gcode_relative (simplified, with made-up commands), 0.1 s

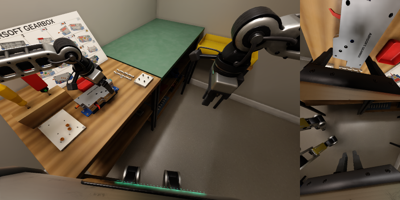R 360 -160 152, 0 0 -100, 96 -27 0, 18. L 459 272 68, 24 -11 -97, 44 90 1, 98. Base. Head 6 52. Camera 115 8 437, 61 6 -79, 11 -99 0

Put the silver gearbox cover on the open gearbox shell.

T2 G91 G1 X0.6 Y0.2 Z-0.8 A0.0 B0.0 C0.0 S88.0
